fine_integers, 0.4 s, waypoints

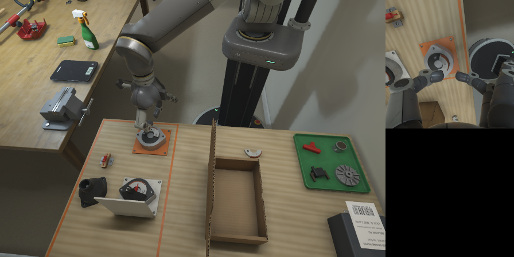R 518 -229 947, 8 3 -100, -100 -2 -8, 24, tips 0 -25 158, 30 119 162, 0 22 160, -30 119 162. Camera 872 70 1522, -53 -22 -82, -38 93 -1
51773,-22886,94664,-21938,21431,-532,2361,0,-2460,15771,3034,11880,16226,0,2231,15994,-3034,11881,16225

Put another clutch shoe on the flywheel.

46796,-19217,99656,-21362,18233,-2148,2632,0,-2600,15794,3034,12676,15499,0,2380,15992,-3034,12677,15498
